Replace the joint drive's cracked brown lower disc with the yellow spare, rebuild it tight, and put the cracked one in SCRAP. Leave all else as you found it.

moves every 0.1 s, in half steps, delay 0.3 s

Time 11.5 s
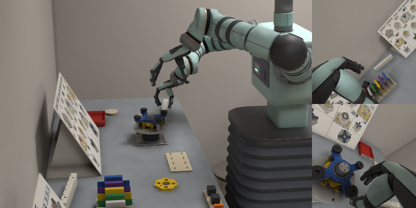C520 R511677747499600500415499553038t513514605i518565605m503564605e554628806 L514612617500600500599500512081t513510603i518411604m503410605e585576563

R502514500t500513498i500493499m500497499
R502520500t500502500i500499500m500498500
R502522500t500510499i500494500m500497500
R502520500t500496501i500501501m500500501
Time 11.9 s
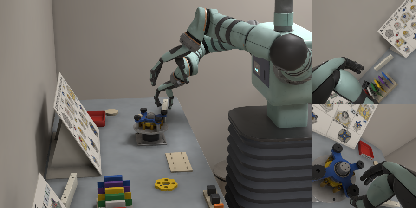C520 R511680747500600501415499553029t513520604i518561604m504563604e554629805 L514612617500600500599500512081t513510603i518411604m503410605e585576563

R502514500
R502506500t500494500
Rt500497500
hold
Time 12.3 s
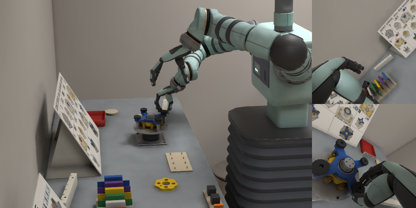C520 R511684747500600501415500553030t513519605i518561605m504562605e555632805 L514612617500600500599500512081t513510603i518411604m503410605e585576563

hold
Rt500505500i500495500m500495500
R502498500500498500500
R502498500500494500500t500505500i500494500m500495500
R502496502500490500500t500504500i500499500m500496500
R502496500498476500500t500508498i500493498m500497499
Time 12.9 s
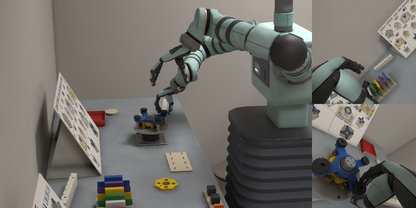C520 R511684747500600500415500553027t513519604i518559606m504559605e555632805 L514612617500600500599500512081t513510603i518411604m503410605e585576563

R502498500498458500500t502526490i499481493m500492496
R502498502500432500500t504536482i499475489m500488494
R502496502500408500500t504537480i499474488m501487494
R502496502500396500500t505539478i499472487
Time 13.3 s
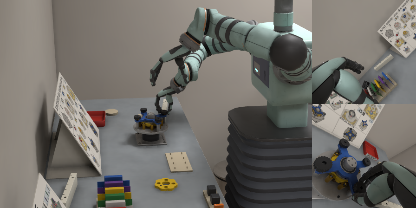C520 R511685747500600500408500540022t513522604i518557605m503556605e558629808 L514612617500600500599500512081t513510603i518411604m503410605e585576563

R502496502498394500500t504539477i499471486m501486494
R502496502498404500500t504536481i499474489m501488495
R502496500498414500500t503530485i498478491m501490496e492442500
R500496500498420500500t502524490i498482494m501492497
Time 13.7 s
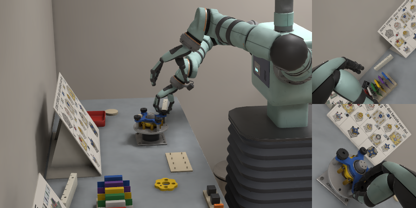C520 R511685747501600501404501472019t514525604i518556605m503556604e566614816 L514612618499600500599500512081t513510603i518411604m503410605e585576563

R500496502498428500500t502518493i499486495m501494498
R498496502500432500500t501516494i499488496
R498496502502426500500t500515495m501495498
R500496500500410500500t500518494i500485495m500494498
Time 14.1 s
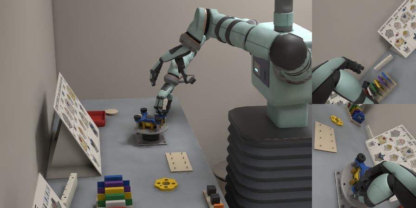C520 R511685747500600500440501420020t513524604i517557605m503556605e564604815 L513612617500600500599500512081t513510603i518411604m503410605e585576563

R502496498498398498500t501528488i499478492m500490497
R500496498498394498500t502534483i499474489m500488495
R500496498500394498500
R500494498500394500500i500475490
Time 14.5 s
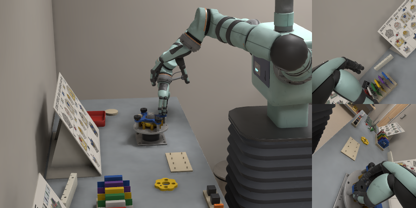C520 R511685747500600501508501400020t514524604i517556605m503556605e557610812 L514612617499600500599500512081t513510603i518411604m503410605e585576563

R502494498502394500500t502532485i499477491e437516442
R502496496502394500500t502530486i499478491m502490496
R502496496502394500500t502526489i498482493m502492497
R502494498502394500500t502522492i497486495m501494498
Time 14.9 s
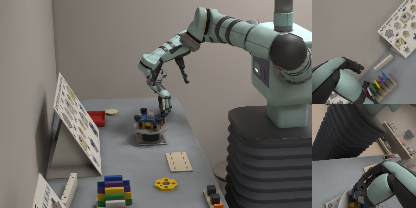C520 R511685747500600499577500437019t513524604i519556605m502555604e545616801 L514612618500600500599500512081t513510603i518411604m503410605e585576563

R504496498502394500500t502518494i497488496m500495498
R504496498502394500500t502517494i499489496
R504496498502394502500t501516495i499489497m500496499
R504496498502394502500t501520493i499487496m500495498
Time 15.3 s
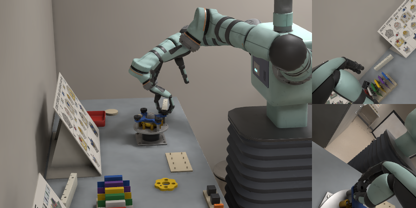C520 R511684747500600499600500501020t512523604i518556605m504556605e535617791 L513612618500600500599500512081t513510603i518411604m503410605e586576563

R504496498502414500500t502528488i499481493m501492497e490494482
R502496498502456500500t502529488
Rt502530487i498479492m501490497
hold
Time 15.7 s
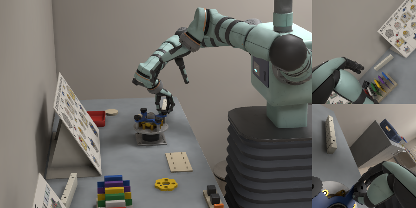C520 R511685747500600499570500571020t513523604i518556605m503555604e532617786 L513612617500600500599500512081t513510603i518411604m503410605e586576563

hold
R504496500500504500500t501517495i500488497m500494498
R504496498500510500500t501502500i501499500m500499500
R504496498500524500500t501499500i501501500m500501500
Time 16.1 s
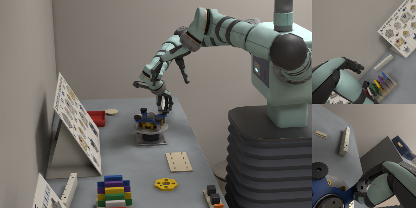C520 R510684747500600500562500579020t513523604i518556605m504555605e532617785 L514612618500600500599500512081t513510603i518411604m503410605e586576563

R502496500500542502500i500502500m500502500
R502496500500570502500t500499499i500502499m500502499
R502496500500594500500t500498500i500502500m500503500
R500498502500602500500t500495500i499504500m500504500
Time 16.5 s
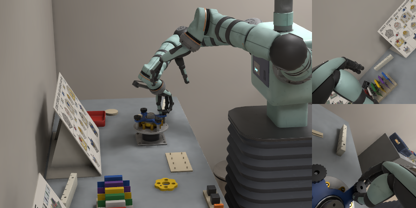C520 R511684747500600500572500570023t513521604i519558606m504556605e532616786 L514612617500600500599500512081t513510603i518411604m503410605e586576563

R500498504500604500500i499503500m500504500
R502498504500606500500t500497500
R502496502498606500500t500499500
R502496502498604500500
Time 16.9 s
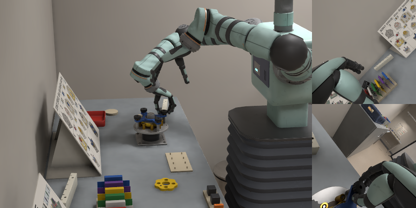C520 R511684747500600500600500507030t513518604i519561605m504560605e536615791 L514612617500600500599500512081t513510603i518411604m503410605e586576563

R502496502500606500500
R502498502500606500500
R504498502498604500500e557476551
R504496502498604502500
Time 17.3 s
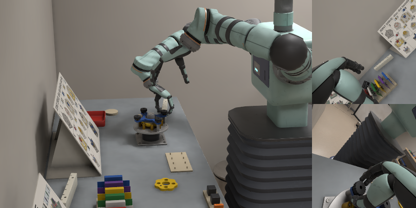C520 R511684747500600501575500433033t513516604i518562605m504562605e546614803 L514612617500600500599500512081t513510603i518411604m503410605e586576563

R504496502498604502500
R504496502498592502500
R504498500500580502500
R504498498500576500500
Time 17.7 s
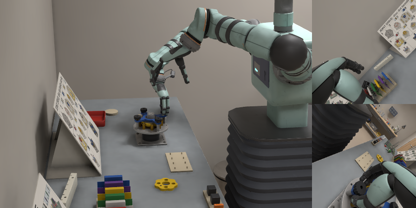C520 R511684747500600501504501400033t513516604i518562605m504562605e558608813 L514612618500600500599500512081t513510603i518411604m503410605e585576563

R506496496498570500500
R506496496498566500500e524524513
R504496498498570502500e530556513
R502498500500586502500
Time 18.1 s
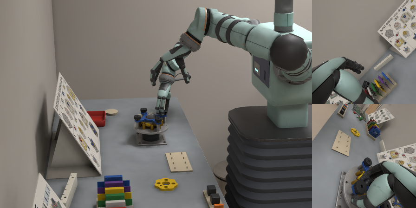C520 R511685747501600501441501420033t513516604i518562605m504562605e563603815 L514612617500600500599500512081t513510603i518411604m503410605e585576563

R500496502502600502500
R498496500502606502500
R498496498502606502500
R500498498502606502500
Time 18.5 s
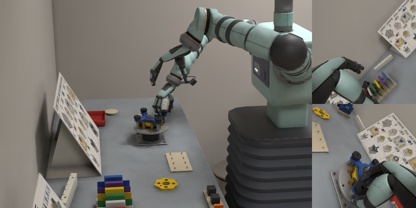C520 R511685747502600500408501461033t513516604i518562605m504562605e566615816 L514612618499600500599501512081t513510603i518411604m503410605e585576563

R502498498502594502500
R504496498504554502500
R504496500504518500500
hold
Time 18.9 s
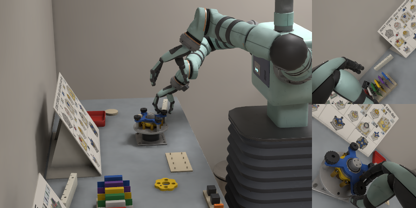C520 R511684747500600498411501546033t513516604i518562605m504562605e558632807 L513612617500600500599500512081t513510603i518411604m503410605e585576563

hold
hold
hold
hold
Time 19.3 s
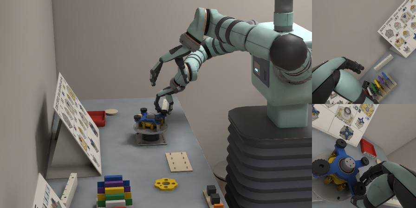C520 R511684747500600500415500553033t513516604i518562605m504562605e556633805 L514612617499600500599501512081t513510603i518411604m503410605e585576563

R502500500
hold
R502498500
hold
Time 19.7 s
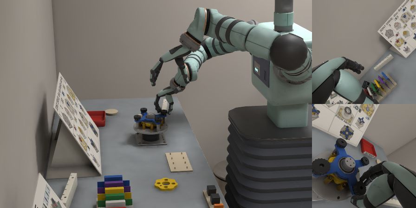C520 R511684747500600500415500553033t513516604i518562605m504562605e556634805 L514612617500600500599500512081t513510603i518411604m503410605e585576563

hold
Rt500504500i500496500m500496500
hold
R502496500500496500500t500504500i500496500m500496500
R502496500500492500500t500503500i500496500m500496500
R502498500500482500500t500503500
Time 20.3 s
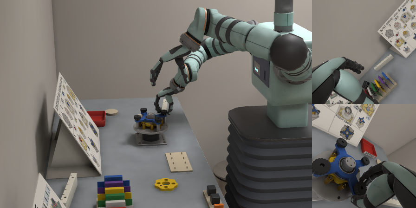C520 R511685747500600500415500553028t513519604i518559605m504559605e556634805 L514612617500600500599500512081t513510603i518411604m503410605e585576563

R502498502500466500500t500499500i499500500m500501500
R502498502500442500500t502521493i499486495m500494497
R502498500500416500500t505540480i499473488m500487494
R502496502498400500500t507547468i499466481m501483492
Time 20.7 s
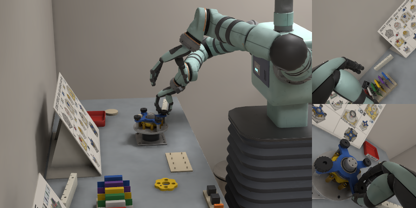C520 R511685747500600500408500539024t513520604i518558605m503557605e559631808 L514612617500600500599500512081t513510603i518411604m503410605e585576563

R502496502498394500500t506545469i499467482m501484493
R502496502498400500500t505544472i500467483m501484493
R502496500498410500500t503539478i499471487m501485495e496432506
R500496500498418500500t502533483i499476490m501488496
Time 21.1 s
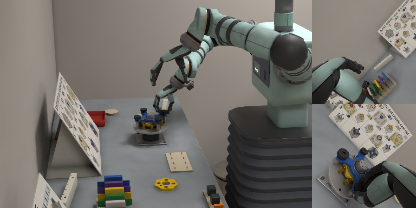C520 R511685747501600501405501470018t515525603i518556605m503555604e567617816 L514612618499600500599501512081t513510603i518411604m503410605e585576563

R500496502498424500500t500527488i499480493m501491497
R498496504500428500500t499521493i502484495m501493498
R498496504500426500500t496513496i504489497m501496499
R500496502500414500500t494507498i502493498m501498499
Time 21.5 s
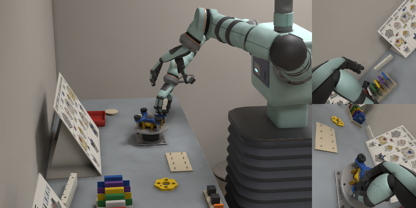C520 R511685747501600500442501419019t516524604i513556605m502554604e564605816 L514612617500600500599500512081t513510603i518411604m503410605e585577563

R500496500498400500500t494505499i500495499m500498500
R498496500498394498500t496503499m500498499
R500496498500394498500t498509498i499492498m500496499
R500496498500394500500t500514496i499488497m501494498
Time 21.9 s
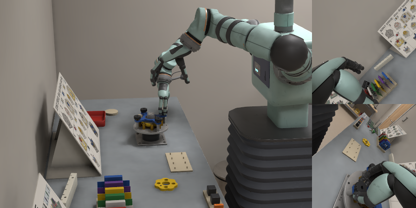C520 R511685747499600501503501400021t513523604i518557605m503556605e558610812 L514612617499600500599501512081t513510603i518411604m503410605e585577563

R500496498500394500500t501518494i499486495m501493497
R500496498502394500500t501519494
R500496498502396500500t501518494
R502496498502394500500t501519494
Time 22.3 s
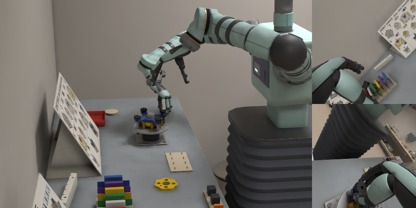C520 R511685747500600499574500432020t512523604i518556605m503556605e546617802 L514612618500600500599500512081t513510603i518411604m503410605e585576563

R502496498502394500500t501520493i499485495m500493497
R502496498502394500500t502521492
R502496498502394502500t502521493
R502496498502394502500t502520493e479492470
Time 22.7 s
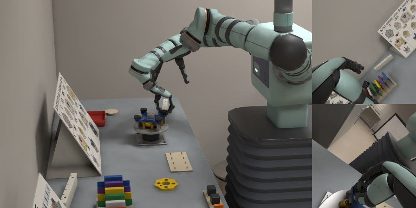C520 R511685747500600499600500505020t512523604i518556605m503555605e536619791 L513612617500600500599500512081t513510603i518411604m503410605e585576563

R502496498502404500500
R502496498502442500500t502519494i498487496m501494498e492492488
hold
R502496500
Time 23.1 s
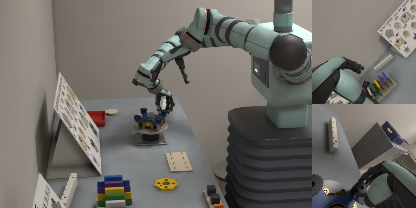C520 R511685747500600499568500573020t512523604i519556605m503555604e532618786 L514612617500600500599500512081t513510603i518411604m503410605e586576563

Rt501518494
hold
Rt501517495
R502494500i500487496
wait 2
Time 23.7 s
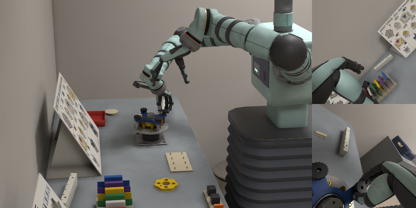C520 R511684747500600500562500579020t513523604i518556605m503555605e532617785 L514612617500600500599500512081t513510603i518411604m503410605e586576563

R502494500500504500500t501512497i499491498m500496499
R502494500500510500500t500503499i499497499m500499499
R502496500500524500500t500499500i500501500m500501500
R502496500500542500500t500499500i500501500m500501500
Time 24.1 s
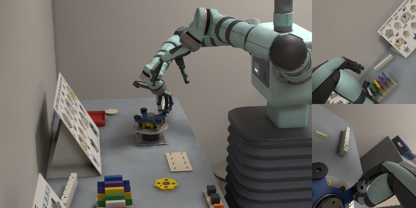C520 R511684747500600500563500578021t513523604i519556605m504555605e532617785 L514612617500600500599500512081t513510603i518411604m503410605e586576563

R502496500500570500500t501498500i500502500m500502500
R502496500500592500500t501498500i500502500m500502500
R502496502500602500500t501495500i499504500m500504500
R502498502500604500500t500496500
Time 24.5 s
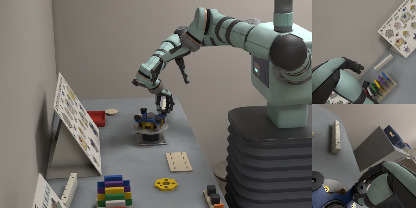C520 R511684747500600500589500545026t512520604i519559605m503558605e532615786 L514612617500600500599500512081t513510603i518411604m503410605e586576563

R502498502498604500500i499502500
R502498502498606500500t500499500m500501500
R502498504498606500500m500501500
R502496502500604500500
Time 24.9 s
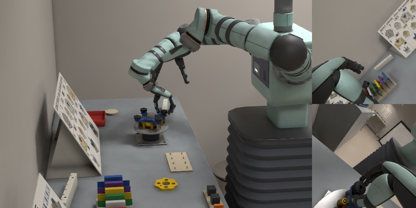C520 R511684747500600500595500468033t513516604i518562606m503561605e537615794 L514612617500600500599500512081t513510603i518411604m503410605e586576563

R502496502500604502500
R504498502498604502500
R504498502498604502500e557466545
R504498502498602502500
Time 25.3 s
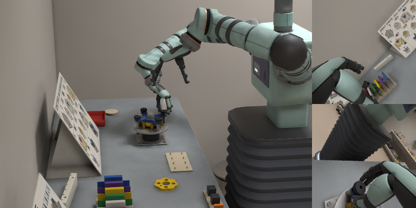C520 R510684747500600501542501409033t513516604i518562606m503562605e549613806 L514612617500600500599500512081t513510603i518411604m503410605e586576563

R504498500498592502500
R504498500500580502500
R504496500500574500500
R506496496498570500500e522502511
